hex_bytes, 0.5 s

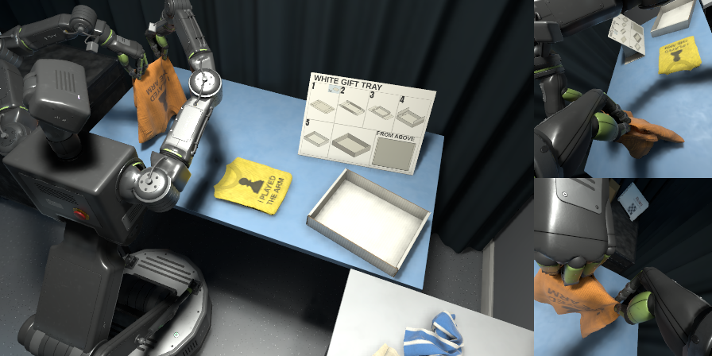R -355 801 1190, 1 100 0, -85 1 52, 0, tips 15 35 124, 21 49 125, 2 47 125, -13 47 122, -28 49 109. L -413 799 1075, 0 100 1, -97 0 -23, 0, tips 14 -40 125, 21 -50 126, 4 -50 125, -13 -47 122, -27 -49 110. Base. Camera 1892, 1 78 63, 100 -1 0

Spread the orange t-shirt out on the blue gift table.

7FE80460F800800800FFF8008008008008008008008008008008008008008008007F47FD614800800800FFF800800800800800800800800800800800800800800800800800800
